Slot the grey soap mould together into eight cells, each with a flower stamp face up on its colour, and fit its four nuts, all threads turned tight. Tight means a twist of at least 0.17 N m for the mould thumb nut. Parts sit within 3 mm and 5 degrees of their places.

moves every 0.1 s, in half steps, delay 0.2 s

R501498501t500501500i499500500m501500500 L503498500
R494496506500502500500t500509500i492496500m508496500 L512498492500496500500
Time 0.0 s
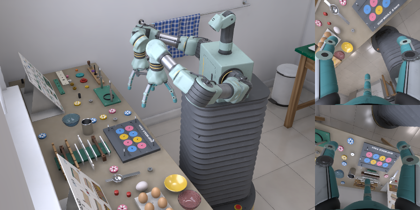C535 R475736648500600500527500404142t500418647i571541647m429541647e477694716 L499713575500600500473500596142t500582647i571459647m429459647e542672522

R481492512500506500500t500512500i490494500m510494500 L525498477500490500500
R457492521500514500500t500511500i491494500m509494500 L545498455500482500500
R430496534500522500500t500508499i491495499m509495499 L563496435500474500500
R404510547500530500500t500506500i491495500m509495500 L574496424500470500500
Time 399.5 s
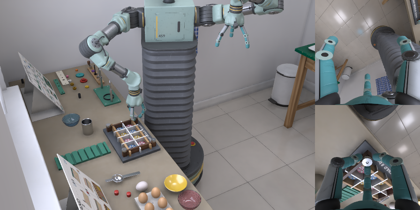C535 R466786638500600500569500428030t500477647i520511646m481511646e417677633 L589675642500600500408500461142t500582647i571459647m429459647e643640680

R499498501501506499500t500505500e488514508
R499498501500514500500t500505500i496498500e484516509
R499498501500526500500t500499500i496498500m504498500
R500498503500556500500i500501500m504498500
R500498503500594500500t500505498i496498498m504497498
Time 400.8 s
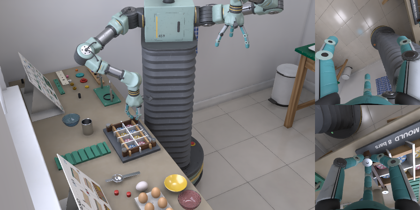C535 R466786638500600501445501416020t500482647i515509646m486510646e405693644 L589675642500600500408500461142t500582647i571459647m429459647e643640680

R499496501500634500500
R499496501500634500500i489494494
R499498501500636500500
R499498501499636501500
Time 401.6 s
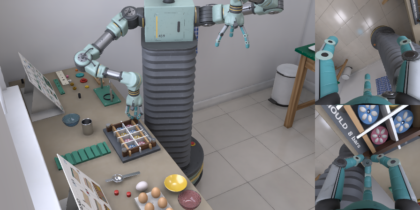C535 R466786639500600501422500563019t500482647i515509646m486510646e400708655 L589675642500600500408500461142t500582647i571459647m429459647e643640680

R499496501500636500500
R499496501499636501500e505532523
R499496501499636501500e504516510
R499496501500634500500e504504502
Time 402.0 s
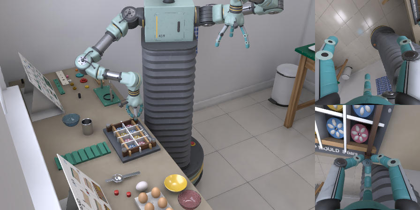C535 R466786639500600501493499600019t500482647i514510646m485510646e400716660 L589675642500600500408500461142t500582647i571459647m429459647e643640680

R499496501500634500500e502498496
R499496501500634500500e501500499
R499496501500636500500e503500497
R499496501500634500500e503502500
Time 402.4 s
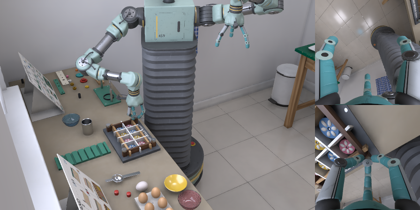C535 R466786639500600500569500572019t500483647i515510646m485510646e401718662 L589675642500600500408500461142t500582647i571459647m429459647e643640680

R499496501500602500500i489494495m511491494
R499496501500558500500
hold
hold
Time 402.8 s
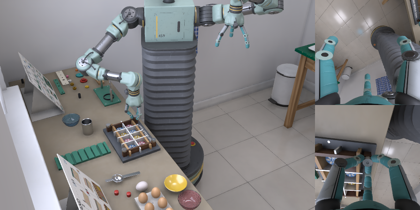C535 R466786639500600500600500502019t500483647i515510646m486510646e401718663 L589675642500600500408500461142t500582647i571459647m429459647e643640680

hold
R499496501500484500500t500506497i492496496m507494496
R499496501500462500500t500502499i498499499m502499499
R499496501500424500500t500499500i501500500m499501500
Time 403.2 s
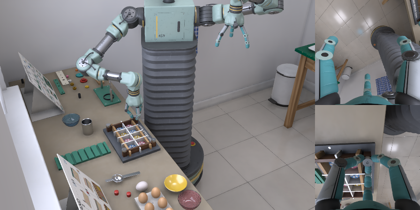C535 R466786639500600500600500493019t500483647i515510646m486510646e401719663 L589675642500600500408500461142t500582647i571459647m429459647e643640680

R499496501500392500500t500498500i503501500m498501500
R499498501500370500500t500496500i503501500m497502500
R500498503500362500500i503501500
R500498503500360500500t500497500e502454465
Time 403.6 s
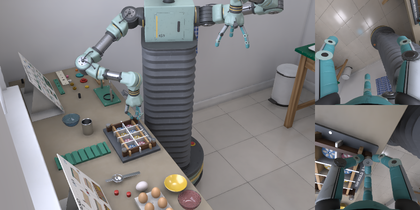C535 R466786638500600500592500540024t500481647i517512646m483511647e400716660 L589675642500600500408500461142t500582647i571459647m429459647e643640680

R500498503500360500500t500498500i501500500m498500500
R500498503500360500500i501499500
R500498503501360499500
R500496503501360499500
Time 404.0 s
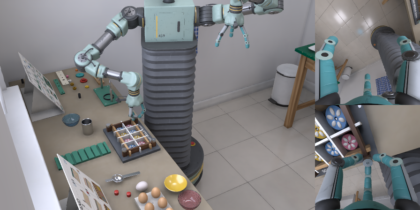C535 R466786638500600500529500596029t500477647i519512646m481512646e401708655 L589675642500600500408500461142t500582647i571459647m429459647e643640680

R499496501500360500500e512452466
R499498501500360500500
R499498501500360500500
R500498503500360500500
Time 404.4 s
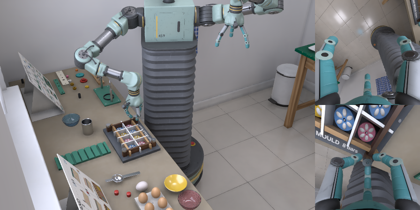C535 R466786638500600500446500584030t500477647i520512646m480512647e402700649 L589675642500600500408500461142t500582647i571459647m429459647e643640680

R500496503500362500500
R500498503500362500500e529450464
R500498503501360499500
R499498501501360499500
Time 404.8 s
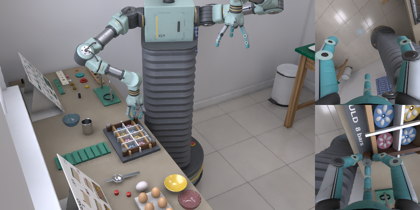C535 R466786639500600500401500515030t500477647i520512646m480512647e405692644 L589675642500600500408500461142t500582647i571459647m429459647e643640680

R499496501501360499500
R499498501500364500500e545450466
R500498503499366499500e542458471
R500498503500368500500e527476482
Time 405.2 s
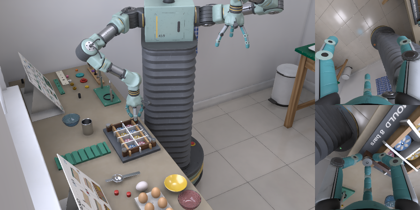C535 R466786638500600501425500434030t500477647i520512646m480512647e411683638 L589675642500600500408500461142t500582647i571459647m429459647e643640680

R500496503500368500500m499499500e509492495
R499498501500366500500e501498499
R499498501500366500500e503496497
R497498503500366500500e506498497
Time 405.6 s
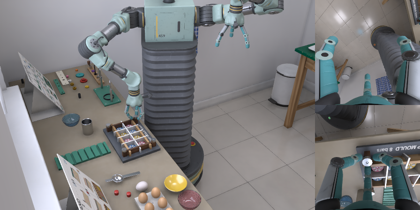C535 R466786638500600500496500400030t500477647i520512646m480512646e416678634 L589675642500600500408500461142t500582647i571459647m429459647e643640680

R500498503500368500500e514490492
R500498503500396500500
R501498501500440500500
R499498501500478500500
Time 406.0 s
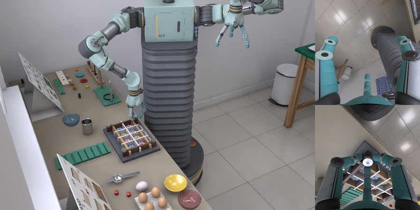C535 R466786639500600500570500429030t500477647i520512646m480511647e416677634 L589675642500600500408500461142t500582647i571459647m429459647e643640680

hold
hold
hold
hold
R500498503499504499500t500505500i496498500m504498500
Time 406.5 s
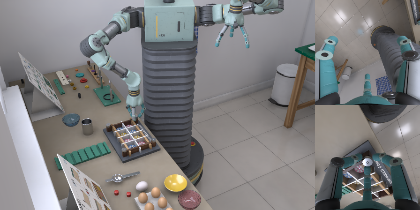C535 R466786638500600500581500442030t500477647i520512646m480511647e419675633 L589675642500600500408500461142t500582647i571459647m429459647e643640680

R500498503499508499500e491510505
R500498503500518500500t500505500i496498500m504498500e484518509
R500498503500534500500t500501500i496497500m505498500
R499498501500570500500i500499500m505498500
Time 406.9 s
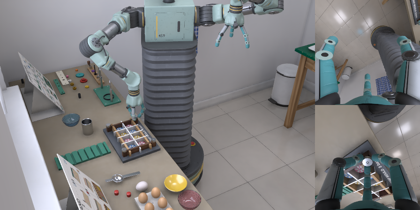C535 R466786638500600500580500440024t500480647i517510647m482510647e418676633 L589675642500600500408500461142t500582647i571459647m429459647e643640680

R500498503500608500500t500504498i496498498m503498498
R498498504500634500500t500509497i491496496m507495496
R498498504500642500500t500511495i488494494m509492494
R499498501499644499500t500509496i490495495m508493495
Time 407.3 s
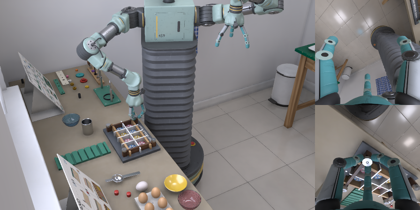C535 R467786638500600500544500410021t500481647i516509647m485510647e413681636 L589675642500600500408500461142t500582647i571459647m429459647e643640680

R499498501500644500500i490494495m509492494
R499496501500644500500t500509496i488494494m510491494
R499496501500644500500
R499496501500644500500
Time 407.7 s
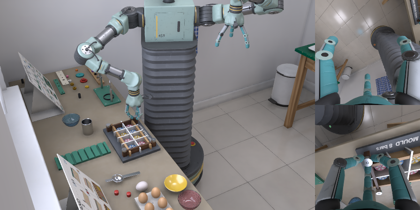C535 R466786639500600500458500409019t500482646i515509646m485510646e406691643 L589675642500600500408500461142t500582647i571459647m429459647e643640680

R499496501500644500500
R500496503499642501500
R500496503499642501500
R500496503499644501500
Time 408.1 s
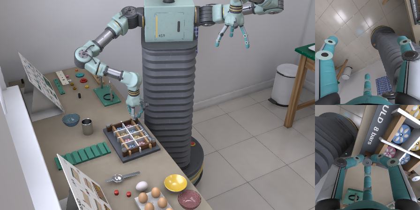C535 R466786638500600501403500475019t500482646i515509646m485509646e402699649 L589675642500600500408500461142t500582647i571459647m429459647e643640680

R499496501499644499500
R500496503499644499500
R500496503499644499500
R500496503500644500500
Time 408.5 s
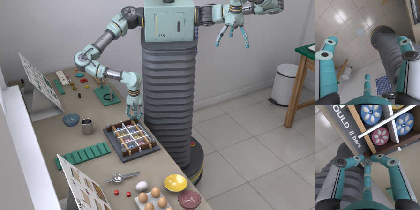C535 R466786639500600500419500559019t500482646i515509646m485509646e401707654 L589675642500600500408500461142t500582647i571459647m429459647e643640680

R499496501500644500500e504538524
R499496501500644500500i490494495m510491494
R500496500500644500500
R500496500500644500500
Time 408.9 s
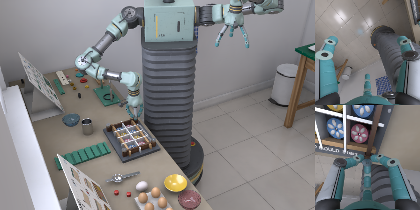C535 R466786639500600500494500600019t500482646i514509646m484509646e400715660 L589675642500600500408500461142t500582647i571459647m429459647e643640680

R499496501500642500500e508526517
R499496501500642500500e504510507
R499496501500644500500e501498499
R499496501500644500500e502496496
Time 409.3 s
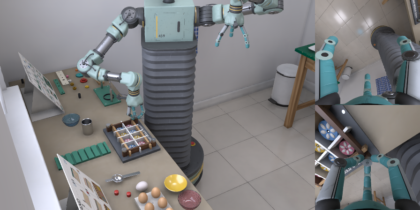C535 R466786639500600500573500568019t500482646i515509646m484509646e401722665 L589675642500600500408500461142t500582647i571459647m429459647e643640680

R499496501500636500500e502498496
R499496501500594500500
R499496501500548500500
hold
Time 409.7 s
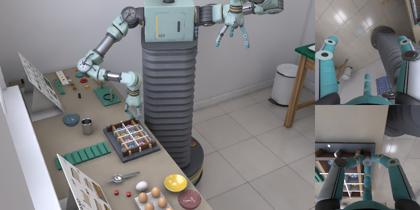C535 R467786639500600500599500489019t500482646i515509646m484509646e401722665 L589675642500600500408500461142t500582647i571459647m429459647e643640680

hold
hold
R499496501500484500500t500505498i495497497m505495497
R499496501500464500500t500501500i499500500m501500500e496472479
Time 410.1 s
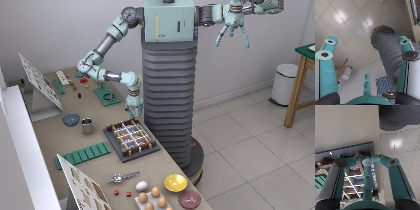C535 R467786639500600500597500477019t500482646i515509646m484509646e402722666 L589675642500600500408500461142t500582647i571459647m429459647e643640680

R499496501500424500500t500498500i501501500m499501500
R499496501500390500500t500497500i503501500m498502500e493448460
R499498501500366500500t500496500i504501500m497502500
R497498503500360500500t500497500
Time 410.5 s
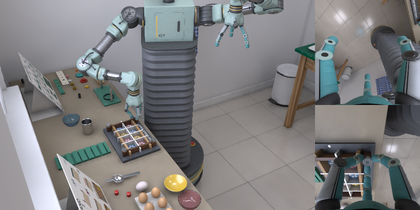C535 R467786639500600500600500506023t500480647i516511647m483509647e401719663 L589674642500600500408500461142t500582647i571459647m429459647e643640680

R500496503500358500500m498501500
R500496503500358500500
R500498503500358500500i501500500e507454466
R500498503500358500500
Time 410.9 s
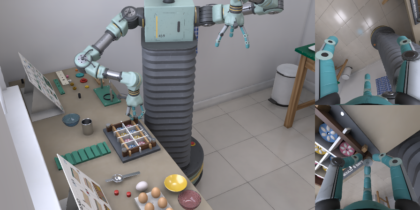C535 R466786638500600500561500579029t500477647i519512647m481511647e400711657 L589675642500600500408500461142t500582647i571459647m429459647e643640680

R500498503500358500500
R500498503500358500500
R499498501500358500500
R499498501500358500500e518450464
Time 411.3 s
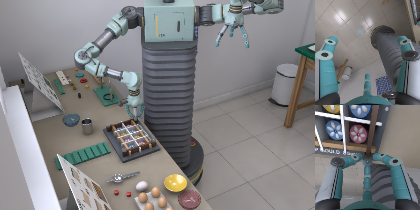C535 R466786639500600500478500598030t500477647i520512647m480511647e401703651 L589675642500600500408500461142t500582647i571459647m429459647e643640680

R499498501500360500500
R499498501500362500500e519460471
R500496503500362500500
R501496501500360500500
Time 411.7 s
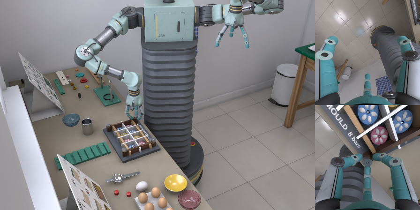C535 R466786639500600500411500546030t500477647i520512647m480511647e404695645 L589675642500600500408500461142t500582647i571459647m429459647e643640680

R500498503500358500500
R499498501500358500500e538448464
R500498503500358500500
R500496500500360500500
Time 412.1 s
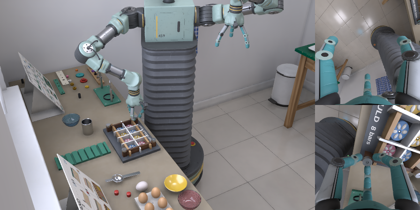C535 R466786639500600500407500463030t500477647i520512647m480511647e408688641 L589675642500600500408500461142t500582647i571459647m429459647e643640680

R500498503500362500500
R499498501500364500500e535466478
R497498503500364500500e517490492
R499498501500364500500e501498499
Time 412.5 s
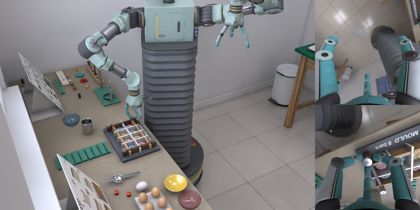C535 R467786638500600500468500405030t500477647i520512647m480511647e415678635 L589675642500600500408500461142t500582647i571459647m429459647e643640680

R498498504500364500500e506498497
R500498503500364500500e509494495
R500496503499394501500
R499498501499438501500
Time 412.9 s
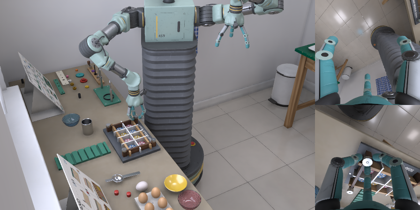C535 R466786639500600500549500413030t500477647i520512647m480511647e417677633 L589675642500600500408500461142t500582647i571459647m429459647e643640680

hold
R499498501
hold
hold
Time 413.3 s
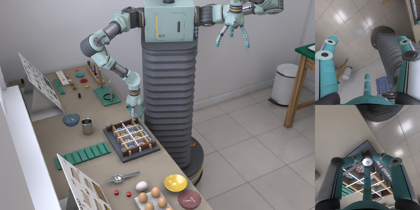C535 R466786638500600500578500437030t500477647i520512647m480511647e419675632 L589675642500600500408500461142t500582647i571459647m429459647e643640680

hold
R500498503501504499500t500506500i496497500m504498500e493506504
R500498503501508499500e487510507
R499498501501518499500i495497500m504498500e481512509
R499498501500532500500t500501500i495497500m505498500
R499498501500570500500t500502499i498499499m501499499
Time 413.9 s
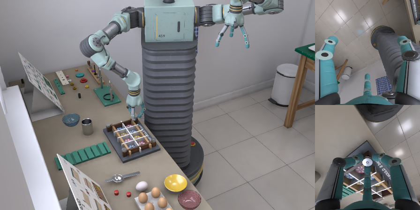C535 R466786639500600500576500435024t500481647i518510647m482510647e418676633 L589675642500600500408500461142t500582647i571459647m429459647e643640680

R500498503500606500500t500506497i493497496m505496497
R500498503500632500500t500511495i488495493m509493494
R499498501500640500500t500512495i487494493m512492494
R499498501500640500500
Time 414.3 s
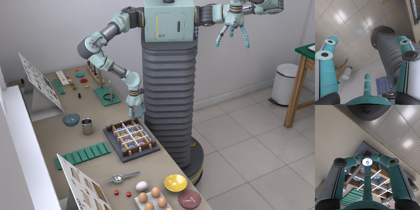C535 R466786639500600501548500412021t500481647i516508647m484510647e413680636 L589675642500600500408500461142t500582647i571459647m429459647e643640680

R499498501500642500500
R499496501499640501500m511493494
R499496501499642501500
R499496501500640500500
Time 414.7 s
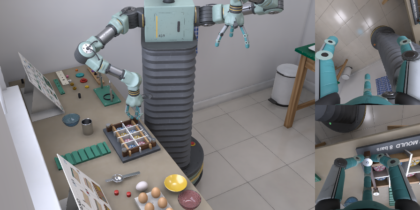C535 R466786639500600501465501406019t500483647i515509646m485509646e407690642 L589675642500600500408500461142t500582647i571459647m429459647e643640680

R499498501500642500500
R499498501500640500500
R499496501499642501500
R499496501500640500500
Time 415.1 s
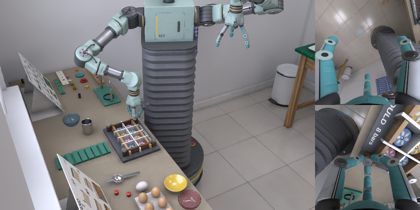C535 R466786639500600501406501466019t500482647i515509646m485509646e403698648 L589675642500600500408500461142t500582647i571459647m429459647e643640680

R499496501500642500500
R499498501500640500500
R499496501499642501500
R499496501499640501500
